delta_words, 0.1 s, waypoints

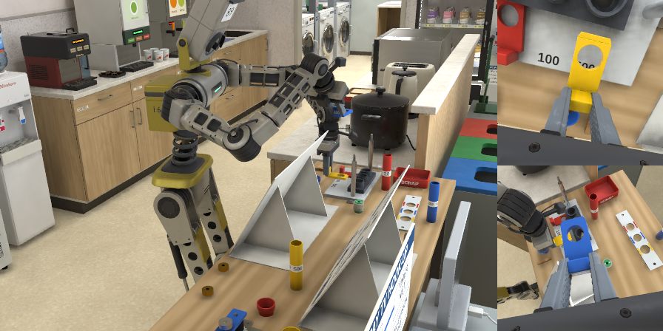R 252 458 1572, 40 76 51, 79 0 -61, 23. L 256 736 1772, 0 100 0, -44 0 -90, 23. Base. Camera 804, -1 37 93, 100 4 0

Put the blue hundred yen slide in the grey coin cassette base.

R away 1 close 22 L right 1 up 1 tipaway 0 close 23 B500500500
